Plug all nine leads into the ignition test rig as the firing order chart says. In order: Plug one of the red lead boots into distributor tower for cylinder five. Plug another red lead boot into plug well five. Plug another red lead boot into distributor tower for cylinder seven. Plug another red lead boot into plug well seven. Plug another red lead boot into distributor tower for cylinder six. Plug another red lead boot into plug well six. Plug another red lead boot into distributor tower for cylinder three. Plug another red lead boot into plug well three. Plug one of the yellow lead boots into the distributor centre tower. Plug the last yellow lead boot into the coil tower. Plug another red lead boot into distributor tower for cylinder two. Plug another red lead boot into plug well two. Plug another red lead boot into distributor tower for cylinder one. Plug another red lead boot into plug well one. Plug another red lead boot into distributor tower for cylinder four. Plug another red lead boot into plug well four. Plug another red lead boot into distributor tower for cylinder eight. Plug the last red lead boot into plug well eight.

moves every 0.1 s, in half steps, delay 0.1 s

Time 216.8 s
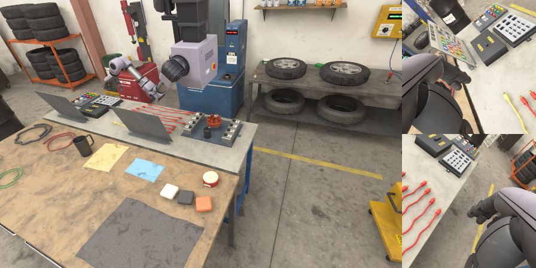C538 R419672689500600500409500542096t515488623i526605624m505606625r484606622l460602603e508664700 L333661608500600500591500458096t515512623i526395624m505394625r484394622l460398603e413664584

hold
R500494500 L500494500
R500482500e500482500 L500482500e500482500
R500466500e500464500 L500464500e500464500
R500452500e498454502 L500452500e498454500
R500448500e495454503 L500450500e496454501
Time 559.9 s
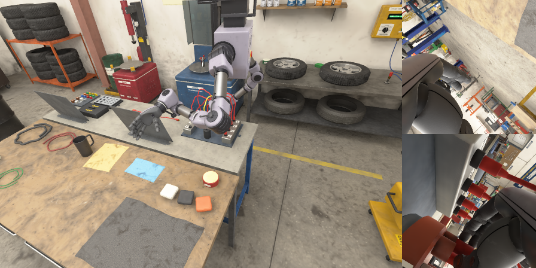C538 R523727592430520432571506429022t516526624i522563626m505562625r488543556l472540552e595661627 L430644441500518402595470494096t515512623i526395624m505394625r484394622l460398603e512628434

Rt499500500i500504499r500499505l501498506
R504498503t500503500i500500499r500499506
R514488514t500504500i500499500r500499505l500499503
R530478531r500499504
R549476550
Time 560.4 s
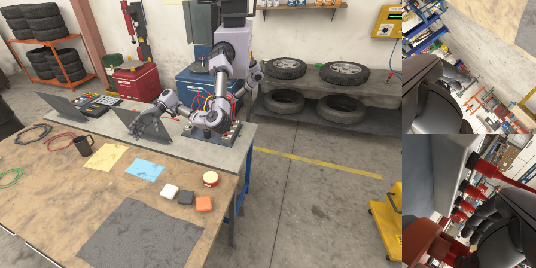C538 R526725595430520432571506429023t515527624i522566625m505565625r489541565l473537559e598659629 L430644441500518402595470494096t515512623i526395624m505394625r484394622l460398603e512628434

R563478564l500500501
R572480574
R575480576500498498500
R575484576507488497500
R574488574513478494500
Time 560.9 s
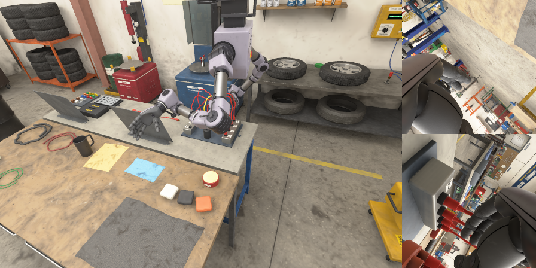C538 R545719614433523430573507432023t515528624i522566625m505565625r489540566l473537559e608646647 L430644441500518402595470494096t515512623i526395624m505394625r484394622l460398603e512628434

R561492564517472493500
R551496552519470493500
R542500545521468493500
R538502540522466491500
R535502536520468491500
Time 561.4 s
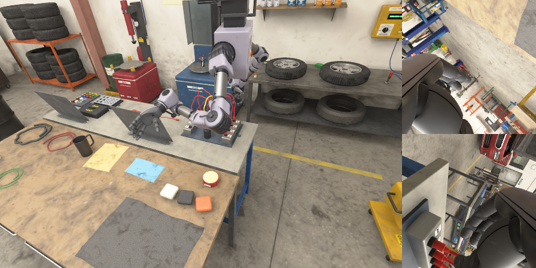C538 R559719627456540420589511456023t515528624i522566625m505565625r489540566l473537559e607635663 L430644441500518402595470494096t515512623i526395624m505394625r484394622l460398603e512628434

R535502536520468491500
R535502536520468491500
R535502536522466491500
R535502536521468493500
R535502536522466491500
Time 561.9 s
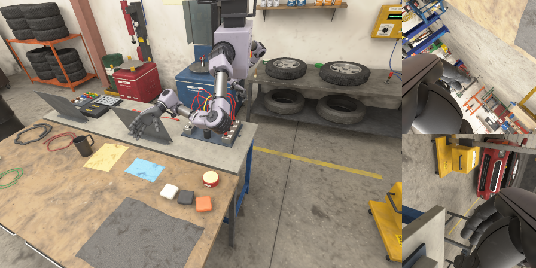C538 R570720636483557420599510486023t515528624i522566625m505565625r489540566l473537559e604629671 L430644441500518402595470494096t515512623i526395624m505394625r484394622l460398603e512628434

R537500536522466491500
R535500534521468493500
R535500534519470493500
R532500531519472493500
R525500524515476494500
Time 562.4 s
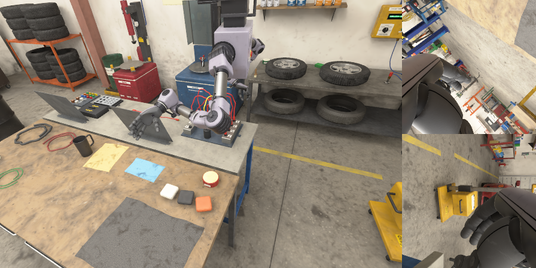C538 R580721646508572431599503515023t515528624i522566625m505565625r489540566l473537559e602625676 L430644441500518402595470494096t515512623i526395624m505394625r484394622l460398603e512628434

R520500517511482496500
R511500508507490497500
R504500503
hold
hold
hold
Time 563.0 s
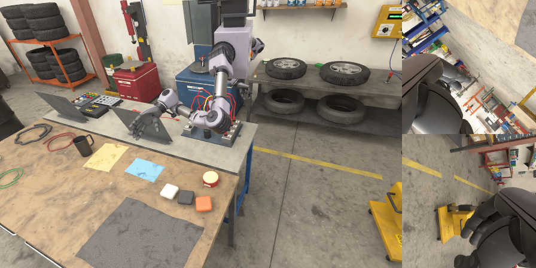C538 R583721648516575436597500523023t515528624i522566625m505565625r489540566l473537559e602625677 L430644441500518402595470494096t515512623i526395624m505394625r484394622l460398603e512628434

B501500505
B503499514
B505498525
B507497534
B509497542
B511496551
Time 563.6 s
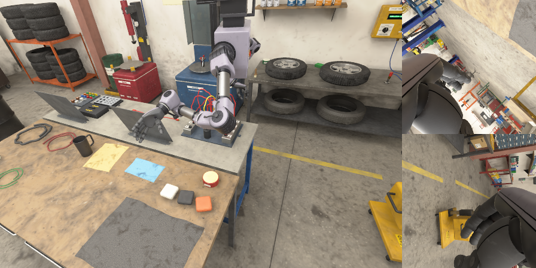C538 R574721652521575437595500531023t515528624i522566625m505565625r489540566l473537559e588625683 L438644434508518402595470502096t515512623i526395624m505394625r484394622l460398603e522628433

B512496558
B513496566
B515496572
B516495576
B516495579
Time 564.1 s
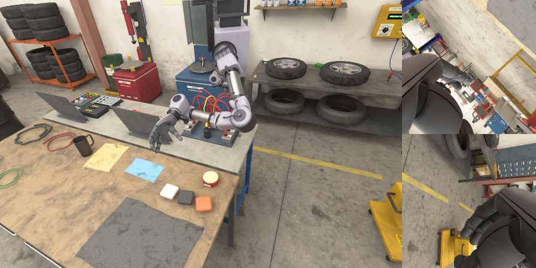C538 R546721660535575443585500552023t515528624i522566625m505565625r489540566l473537559e551625694 L464644416530518406592470524096t515512623i526395624m505394625r484394622l460398603e547627435

B517495582
B518494584
B518494585
B517495584
B516495581
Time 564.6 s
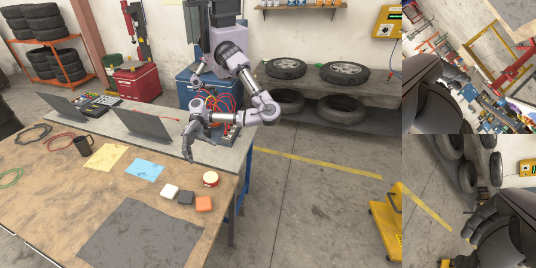C538 R508721661550575456566500575023t515528624i522566625m505565625r489540566l473537559e503625694 L502644404556518419581470550096t515512623i526395624m505394625r484394622l460398603e576627446

B516495579
B516495575
B514496568
B513496562
B512496556
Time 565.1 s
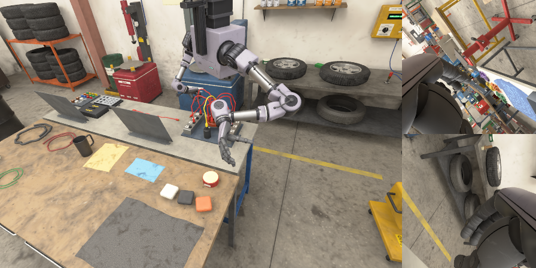C538 R476721651560575471543500590023t515528624i522566625m505565625r489540566l473537559e463625683 L539644402576518438565470570096t515512623i526395624m505394625r484394622l460398603e599627463

B510496547
B508497539
B506498531
B504499520
B502499510
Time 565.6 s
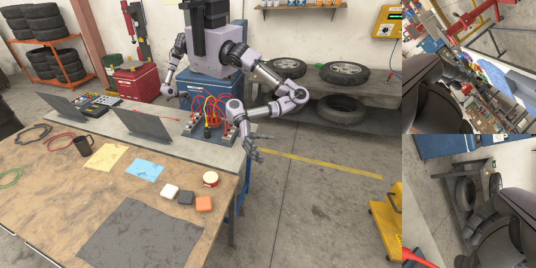C538 R459721642563575481530500596023t515528624i522566625m505565625r489540566l473537559e444625673 L559644405584518450554470579096t515512623i526395624m505394625r484394622l460398603e608628473

hold
hold
hold
hold
hold
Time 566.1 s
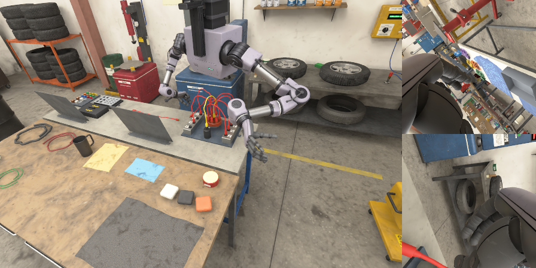C538 R458721642564575481529500596023t515528624i522566625m505565625r489540566l473537559e443625673 L561644406585518451553470580096t515512623i526395624m505394625r484394622l460398603e608628473

R505506495502494502500t500498500i500502500m500502500
R510514489503490507500t500496500i500503500m500504500
R515518484505486509500i500503500
R512518486506486511500t500498500
R510516487507488509500
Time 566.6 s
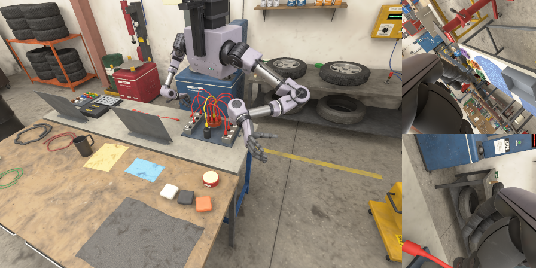C538 R460725640561579489520498598030t515524624i522569625m505569625r489540566l473537559e450631671 L561644406585518451553470580096t515512623i526395624m505394625r484394622l460398603e608628473

R508512489505490507500
R505506493501494504500
hold
hold
hold
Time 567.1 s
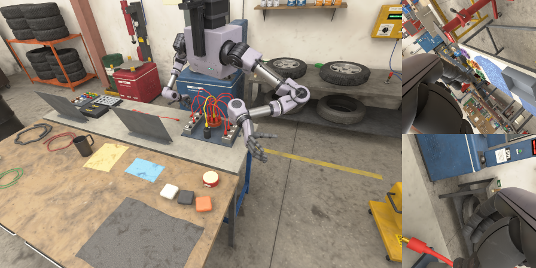C538 R461726638558581493516497599030t515524624i522569625m505569625r489540566l473537559e454634670 L561644406585518451553470580096t515512623i526395624m505394625r484394622l460398603e608628473

R496526501502498502500
R493554503501498504500
R494574499499498504500
R494578501499496504500
R500564500
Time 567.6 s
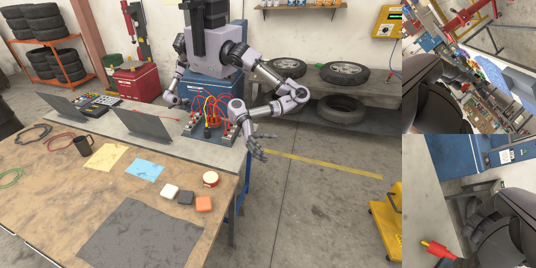C538 R460740639557582495514497599030t515524624i522569625m505569625r489540566l473537559e460644664 L561644406585518451553470580096t515512623i526395624m505394625r484394622l460398603e608628473

R508546499
R508530499502500502500
R508522499
R504512499
hold
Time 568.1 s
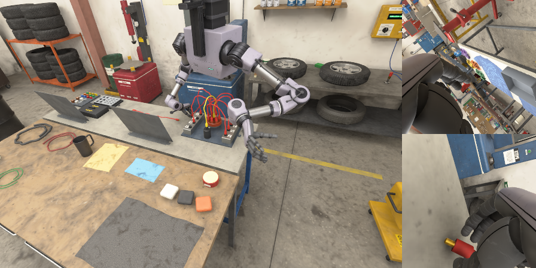C538 R462748639556583495514496599030t515524624i522569625m505569625r489540566l473537559e464650659 L561644406585518451553470580096t515512623i526395624m505394625r484394622l460398603e608628473

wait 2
Rt500502500i500498500m500498500
Rt500506500i499495500m500495500
Ri499495500m500495500
Rt500505500i499494500m500495500
Rt500504500i499494500m500495500
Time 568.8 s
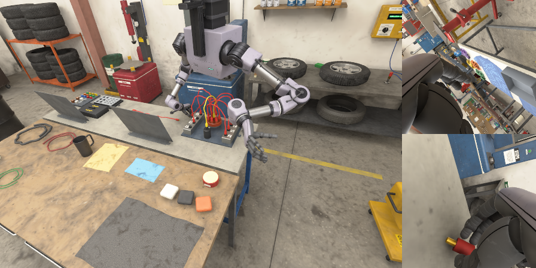C538 R462748639556583495514496599019t515530624i522564626m505564625r489540566l473537559e464650659 L561644406585518451553470580096t515512623i526395624m505394625r484394622l460398603e608628473

Rt500504500i499494500m500495500
Rt500499500i499494500m500494500
Rt501512497i500494498m500495498r500500499l500500499
Rt503525491i499490495m500491495r500500497l500500498
Rt504535484i499486493m500488492l500500497
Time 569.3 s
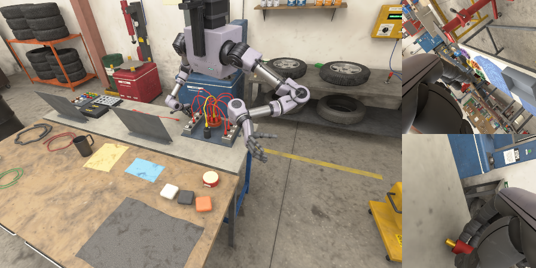C538 R462748639556583495514496599013t515532625i522559625m505560625r489540564l473537558e464650659 L561644406585518451553470580096t515512623i526395624m505394625r484394622l460398603e608628473

Rt504532486m500487493r500500497
Rt504531486i499482493m500485492r500500497l500500498
Rl500500498
Rr500500497l500500498
hold
R500498500m500485493r500501497l500501498
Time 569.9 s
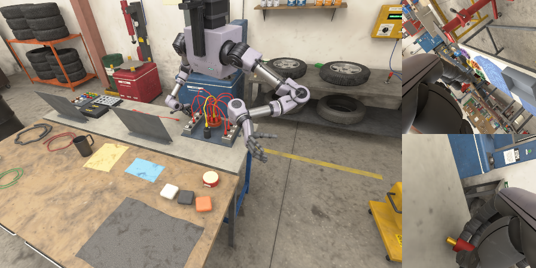C538 R462748639556583495514496599012t515534624i522560625m505560625r489540559l473537555e464650659 L561644406585518451553470580096t515512623i526395624m505394625r484394622l460398603e608628473

R500484500
R498468502
R500452502498502498500r500501499l500501498
R506442501497504493500
R508452499496506489500
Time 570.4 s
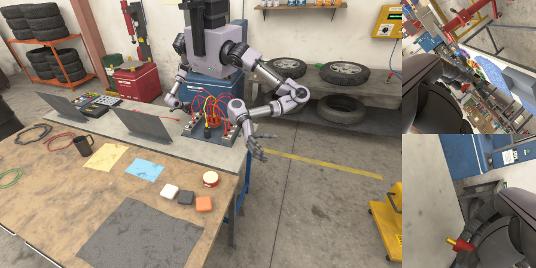C538 R462741639556582494514497599012t515534624i522560625m505560625r488542557l473539552e461644665 L561644406585518451553470580096t515512623i526395624m505394625r484394622l460398603e608628473

R508466499496508489500
R506482499
hold
hold
Rr500501499l500501500
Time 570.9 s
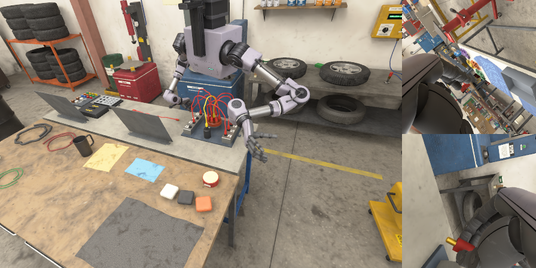C538 R463734638560579490518498598012t515534624i522560625m505560625r488542556l472539551e459640667 L561644406585518451553470580096t515512623i526395624m505394625r484394622l460398603e608628473

B501500500
B510499500
B524497500
B539496500
B547495499
